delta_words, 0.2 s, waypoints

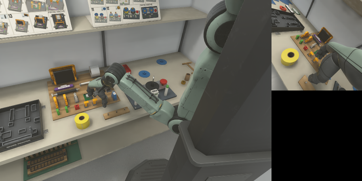R -161 639 628, 1 100 0, -73 0 69, 78, tips 20 8 149, 31 105 150, 8 104 149, -13 49 79. Base. Camera 747, 4 67 75, 100 -6 0

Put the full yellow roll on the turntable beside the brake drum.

R left 36 down 2 near 36 ccw 2t500500500i500500500m500500500r500500500 B500500500
